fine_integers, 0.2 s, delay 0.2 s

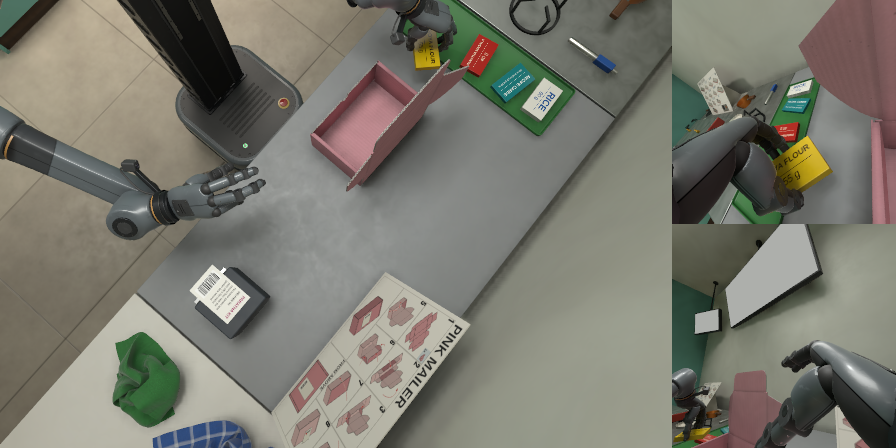R 508 -261 264, 24 91 -34, 68 9 73, 96, tips 17 -13 122, 29 102 125, 6 107 125, -13 40 67. L 580 263 102, 1 1 -100, -70 -72 -1, 53, tips 17 -10 124, 27 -80 125, 6 -80 125, -14 -43 57. Base. Camera 767 -300 1011, -8 11 -99, 77 64 1
50836,-26115,26356,-10925,-21241,-16378,9600,1703,-1288,12189,2864,10198,12480,560,10750,12481,-1311,4041,6712,58035,26291,10155,-29001,11819,-70,5292,1663,-1037,12356,2652,-7954,12457,560,-8003,12470,-1353,-4251,5656,0,0,0

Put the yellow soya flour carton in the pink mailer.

50832,-26098,26345,-10929,-21249,-16368,9600,1731,-1269,12211,2896,10580,12405,560,10658,12441,-1295,3984,6735,58432,24984,10831,-26822,16163,-88,3807,1751,-2192,12267,2557,-7317,12391,560,-7444,12369,-1342,-4256,5647,-1,0,3
